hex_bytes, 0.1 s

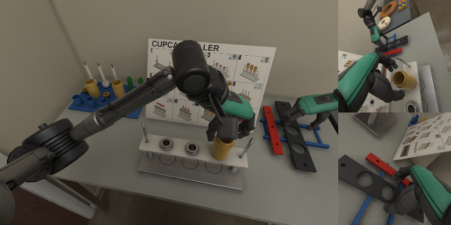R 445 470 349, 0 100 -1, -98 0 21, 64, tips 15 7 125, 24 86 126, 6 86 125, -10 40 66, -22 39 59. L 131 333 223, -1 100 1, -97 -1 -23, 56, tips 14 -11 124, 24 -82 125, 6 -82 125, -10 -41 64, -22 -39 58. Base. Head 11 43. Camera 1320, -1 75 66, 100 2 0

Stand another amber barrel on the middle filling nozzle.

80080080080080080056080080080080080080080080080080080080080080080077085C7738027FF7D6692800800800800800800800800800800800800800800800800800800800800
